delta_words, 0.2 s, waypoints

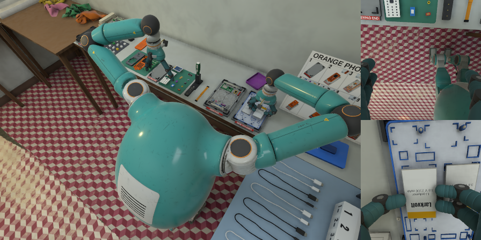R 353 812 591, 0 100 0, -81 0 59, 37, tips 0 -28 130, 12 26 130, -12 26 130. L -140 628 713, 0 100 0, 80 0 -59, 126, tips 0 75 145, 12 -74 147, -12 -74 147. Base. Camera 827, -5 82 57, 100 6 0

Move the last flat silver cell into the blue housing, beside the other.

R down 8 tipaway 0 close 15t500504498i500498499m500498499 L right 0 B500500500
